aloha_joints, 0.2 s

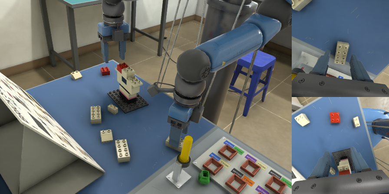R joints -9 -22 116 0 -95 -66, 295 -179 119, 0 1 -100, -97 25 0, 52. L joints -6 -12 95 0 -84 113, 353 187 46, 0 0 -100, -96 -29 0, 52. Torso joints 820. Base. Camera 785 457 539, -58 -55 -59, -72 69 7
[-0.104, -0.203, 1.662, 0.000, -1.458, 1.971, 0.55, -0.160, -0.382, 2.031, 0.008, -1.651, -1.158, 0.55, 0.820, 0.000, 0.000, 0.000]

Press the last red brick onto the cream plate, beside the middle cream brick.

[-0.103, -0.202, 1.660, 0.000, -1.458, 1.971, 0.55, 0.027, -0.415, 1.967, -0.004, -1.552, -1.294, 0.55, 0.820, 0.000, 0.000, 0.000]
